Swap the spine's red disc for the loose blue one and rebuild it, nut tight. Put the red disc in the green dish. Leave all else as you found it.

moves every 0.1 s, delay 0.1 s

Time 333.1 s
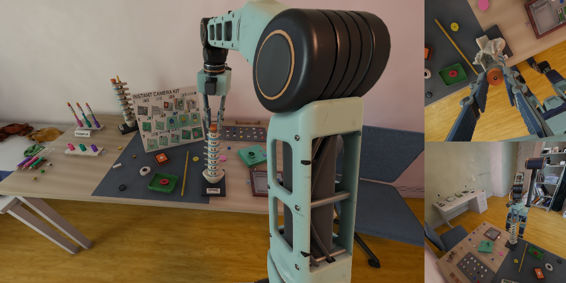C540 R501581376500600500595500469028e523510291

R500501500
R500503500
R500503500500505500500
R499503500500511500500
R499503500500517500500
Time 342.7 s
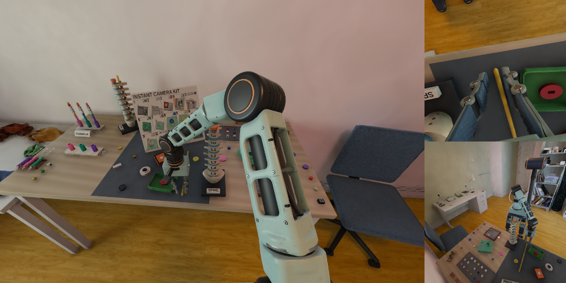C540 R464659360500600500400500500026e519534321

R499504500
R499509499
R500513499
R500515500
R500512500
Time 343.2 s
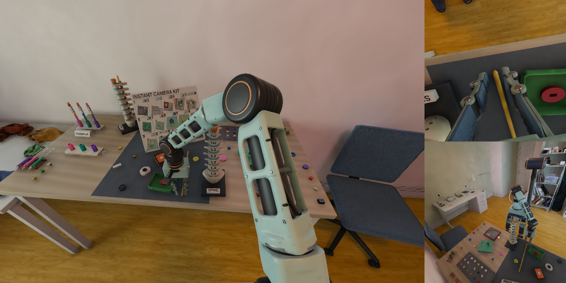C540 R463662360500600500400500500026e518535322

R500508500
hold
hold
hold
R500501500
R500504500
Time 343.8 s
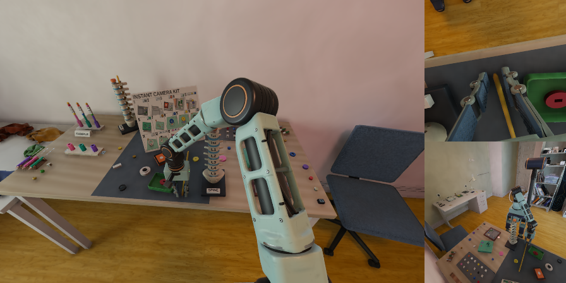C540 R463666360500600500400500500026e517537324

R500506500
R500506500
R500500500
hold
hold
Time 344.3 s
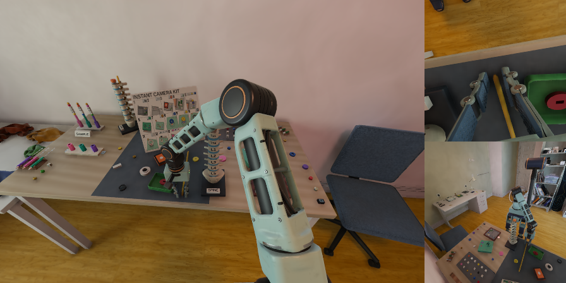C540 R463667360500600500400500500026e517538324

hold
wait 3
R500500500500499500474
hold
hold
hold
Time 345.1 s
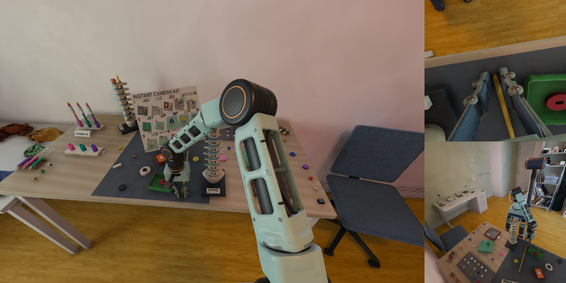C540 R463667360500600500400500500013e517538324

hold
hold
hold
hold
R500498500
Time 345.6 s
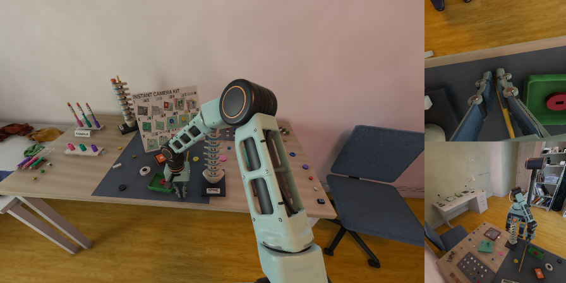C540 R463667360500600500400500500008e517538324

R500492500
R500483500
R500472500500502500500
R499461499499504500500
R495454496497509500500
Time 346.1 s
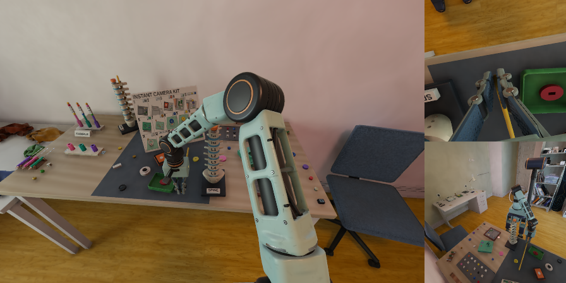C540 R463658360500600500400500502008e519534322

R490450493495514500500
R485450491493516501500
R481449490492516501500
R478449490491516502500
R476450491490516503500
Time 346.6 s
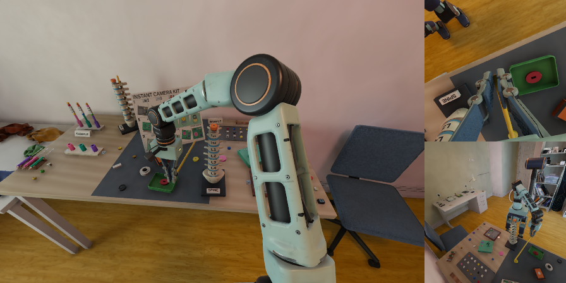C540 R456631355497599490404500527008e521525313

R476450493490516504500
R477452495490516504500
R477451497490517505500
R477452498490516506500
R479454500490515507500
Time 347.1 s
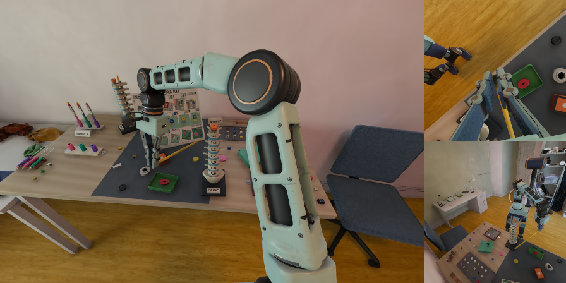C540 R444604352483595475416500555008e519523311

R480454502490515507500
R481453505491516508500
R482454506491515508500
R485453507491515509500
R487453508492515510500
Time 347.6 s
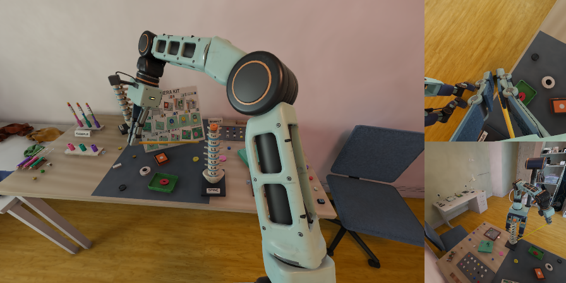C540 R434579354462586467435500576008e519524312

R490454510493515511500
R492453512493515511500
R496452514494515511500
R500453515494514511500
R505452516495514512500
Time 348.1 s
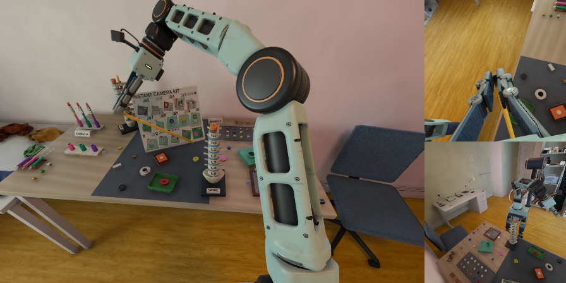C540 R430556359440574471456500590008e523523311

R509454517496514513500
R515455517496514513500
R521457517496514513500
R526459517497514513500
R531461517498514513500
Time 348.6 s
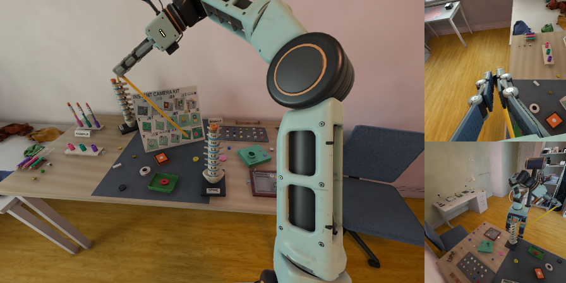C540 R438528369417553486483500599008e533518305

R537465516499514513500
R542468515500514514500
R547472514500513514500
R549475513501512513500
R551479511501512512500
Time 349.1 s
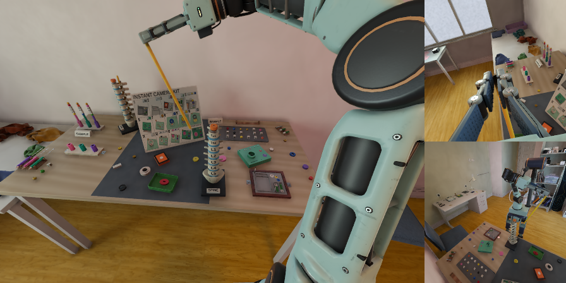C540 R460511377405531509509500600008e546510290

R553483509502512511500
R554486506502511511500
R554489506502510510500
R553494505502509509500
R550498503503507508500
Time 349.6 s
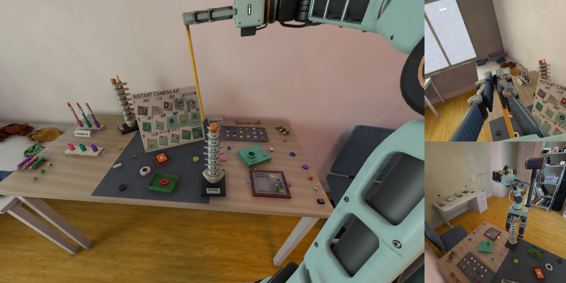C540 R489503381405510530530500595008e550505273

R543503501503506507500
R533507500502505505500
R517509500
R505509500500500501500
R501507501
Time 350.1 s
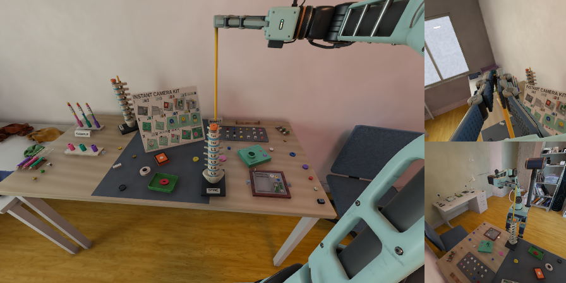C540 R506506381408500538538500592008e551504268

hold
hold
hold
R499503500
R499507500
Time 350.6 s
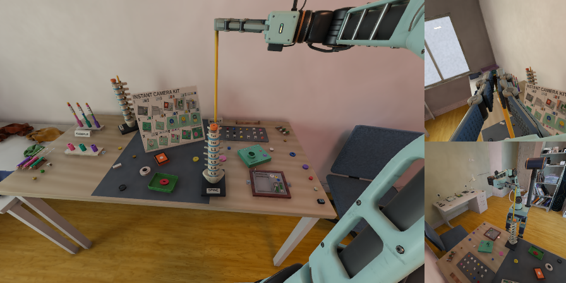C540 R506507381408500538538500592008e552505268

R498511500
R497514501
R498511501
R499507501
R500503500
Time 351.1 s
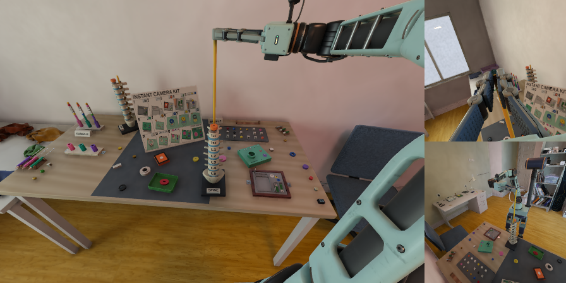C540 R505513381408500538538500592008e552505269

hold
hold
hold
R500502500
R500505500
R500506500
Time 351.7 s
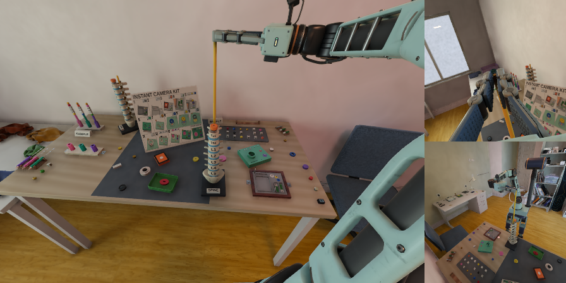C540 R505514381408500538538500592008e552505269

R500506500
R500506500
R500505500
R500505500
R499506500
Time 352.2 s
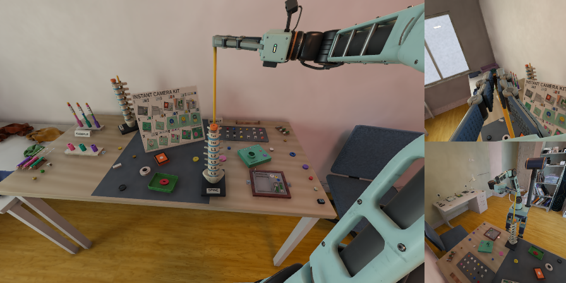C540 R505517381408500538538500592008e553505269

R499506500
R500506500
R501506500
R500505500
hold
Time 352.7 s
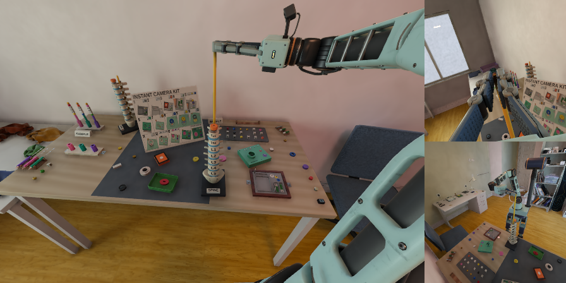C540 R505520381408500538538500592008e553505269

hold
hold
R500506500
R500514500
R500525500
R500534500
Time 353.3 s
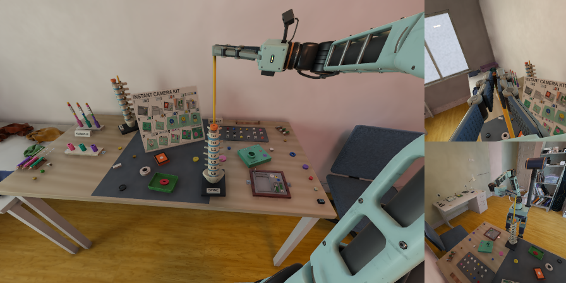C540 R505523381408500538538500592008e554506270

R500539499e515506506
R500540500e517508507
R500540500e517509509
R500542500e517509511
R500541499e517510512
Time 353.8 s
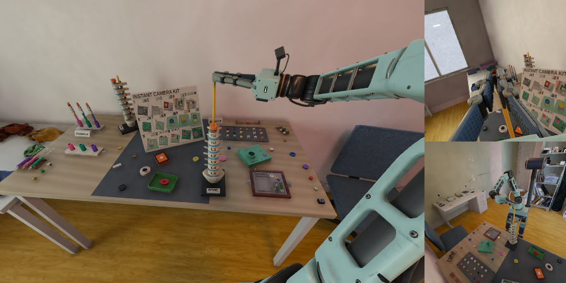C540 R505543381408499538538500592008e563509274

R500541500
R500541500
R500540500
R500535499
R500528500
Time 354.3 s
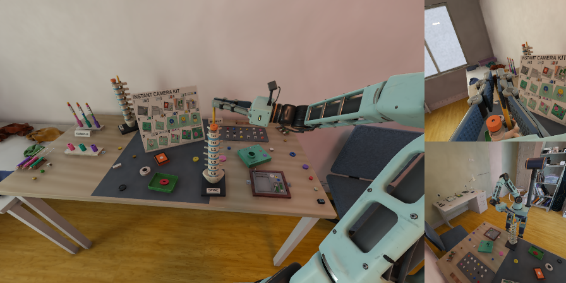C540 R505566381408499538538500592008e573517282

R500520500
R500512500
R500505500
hold
R500500500
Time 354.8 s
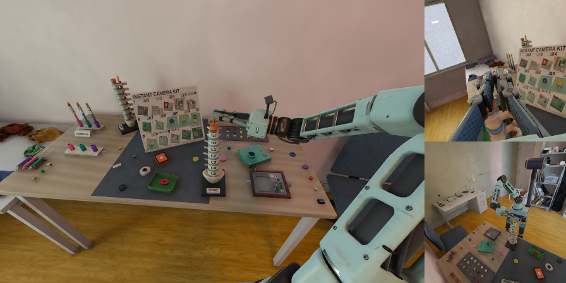C540 R505575381408500538538500592008e577521286

hold
hold
R500502500
R500504500
R500506500
R500506500
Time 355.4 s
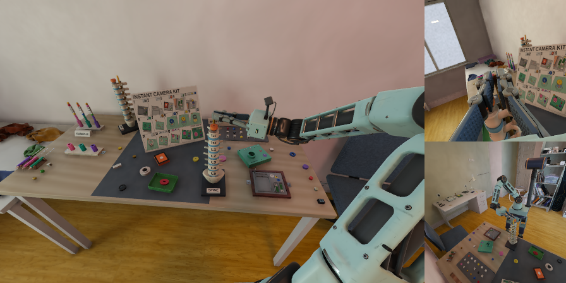C540 R505577381408500538538500592008e577522286

R500506500
R500506500
R500506499
R500505499
R500505500
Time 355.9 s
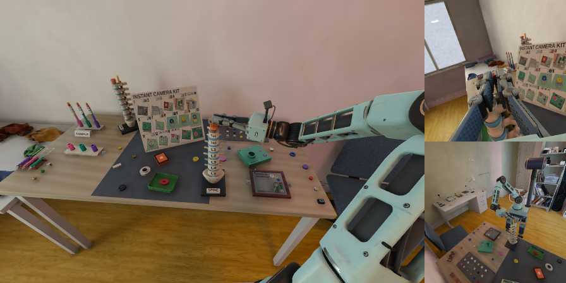C540 R505580381408500538538500592008e579523288

R500506500
R500500500
hold
hold
hold
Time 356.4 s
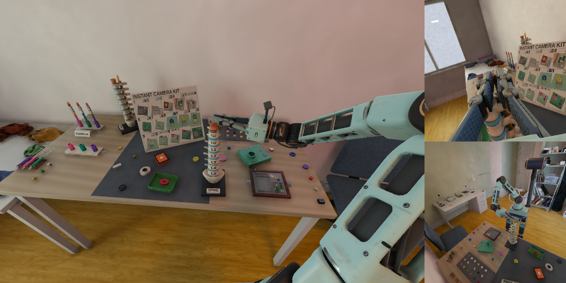C540 R505580381408500538538500592008e579524288

hold
hold
R500500500500500500518
hold
hold
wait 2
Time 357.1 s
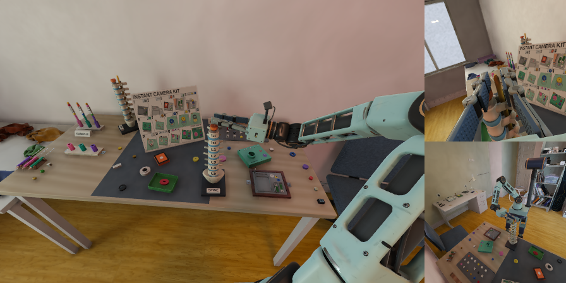C540 R505580381408500538538500592027e579524288

R503500499
R509499497500500500540
R519498492500500500540
R528497489500500500540
R533497487500500500533
